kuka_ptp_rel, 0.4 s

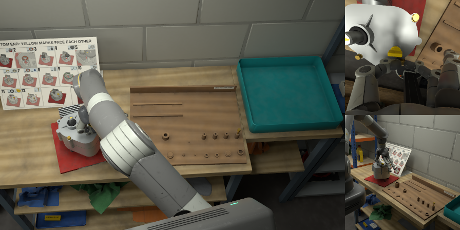R joints -48 47 -31 84 9 66 73, 622 293 166, 0 0 -100, 16 -99 0, 4, tips 0 -15 158, 30 109 169, 0 13 160, -30 107 170. Torso joints 865. Base. Camera -160 240 1441, 52 -15 -84, -21 -98 4

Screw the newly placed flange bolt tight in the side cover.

PTP_REL {A1 7.04, A2 -2.31, A3 11.14, A4 -0.17, A5 -9.01, A6 -2.41, A7 -36.61}
GRIP(12.4)
SET_thumb({thumb_x 0.0, thumb_y -2.3, thumb_z 0.4})
SET_middle({middle_x 0.0, middle_y 3.5, middle_z 0.2})
